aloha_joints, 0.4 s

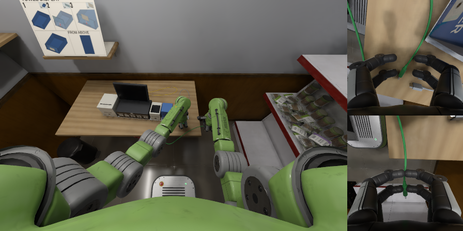R joints 6 -22 79 33 35 -110 27, 483 -239 58, 0 0 -100, 100 5 0, 0, tips 19 -7 130, 18 6 131, -18 9 129, -18 -11 129. L joints -29 25 21 41 33 -105 -98, 533 -54 11, -1 0 -100, 94 34 -1, 32, tips 18 24 130, 18 -24 131, -18 -24 131, -18 24 131. Torso joints 827. Base. Camera 104 -1 809, 53 0 -85, 0 -100 0
[-0.508, 0.433, 0.363, 0.714, 0.581, -1.839, -1.710, 0.25, 0.018, 0.024, 0.130, 0.018, -0.024, 0.131, -0.018, -0.024, 0.131, -0.018, 0.024, 0.131, 0.102, -0.388, 1.381, 0.582, 0.617, -1.913, 0.465, 0.00, 0.019, -0.007, 0.130, 0.018, 0.006, 0.131, -0.018, 0.009, 0.129, -0.018, -0.011, 0.129, 0.827, 0.000, 0.000, 0.000]

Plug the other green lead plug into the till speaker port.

[-0.515, 0.423, 0.341, 0.715, 0.554, -1.790, -1.721, 0.26, 0.018, 0.024, 0.130, 0.018, -0.024, 0.130, -0.018, -0.024, 0.130, -0.018, 0.024, 0.130, 0.104, -0.389, 1.381, 0.582, 0.618, -1.913, 0.464, 0.00, 0.018, 0.009, 0.117, 0.018, -0.020, 0.109, -0.018, -0.015, 0.112, -0.018, 0.014, 0.112, 0.827, 0.000, 0.000, 0.000]
